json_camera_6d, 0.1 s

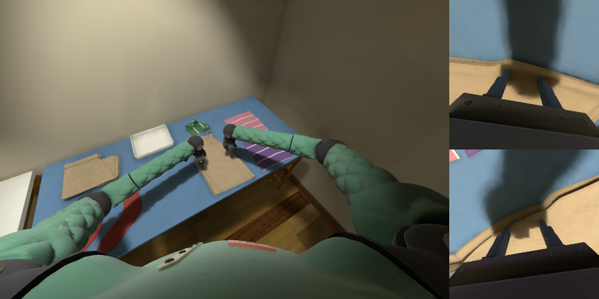R 36 20 1045, 0 61 79, 42 72 -56, 61. L -158 93 991, 0 61 79, -42 -72 55, 60. Base. Camera 1667, 0 -61 -79
{"right": {"position": [0.036, 0.020, 1.045], "rotation": [0.907, -0.331, 0.258, 0.420, 0.716, -0.558], "gripper": 0.061}, "left": {"position": [-0.158, 0.093, 0.991], "rotation": [-0.906, 0.335, -0.258, -0.423, -0.718, 0.553], "gripper": 0.060}, "base": [0.000, 0.000, 0.000]}

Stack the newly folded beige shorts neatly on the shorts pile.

{"right": {"position": [0.036, 0.023, 1.049], "rotation": [0.907, -0.332, 0.258, 0.420, 0.716, -0.558], "gripper": 0.061}, "left": {"position": [-0.158, 0.096, 0.994], "rotation": [-0.906, 0.336, -0.258, -0.424, -0.718, 0.552], "gripper": 0.060}, "base": [0.000, 0.000, 0.000]}
